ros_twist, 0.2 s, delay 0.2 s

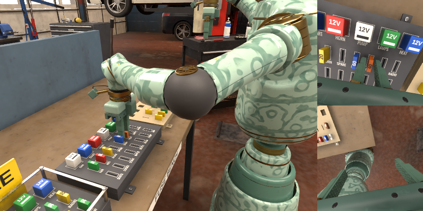R 331 -241 300, 0 0 -100, 0 -100 0, 110. L 487 346 58, 0 0 -100, 0 -100 0, 20. Base. Camera 172 838 427, 33 -84 -43, -93 -36 -1

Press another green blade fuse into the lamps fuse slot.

right_twist: {linear: {x: 0.000, y: 0.000, z: 0.000}, angular: {x: 0.00, y: 0.00, z: 0.00}}
right_gripper: {position: 0.110}
left_twist: {linear: {x: 0.001, y: -0.021, z: 0.098}, angular: {x: 0.00, y: 0.00, z: 0.00}}
left_gripper: {position: 0.020}
cmd_vel: {linear: {x: 0.000, y: 0.000}, angular: {z: 0.00}}
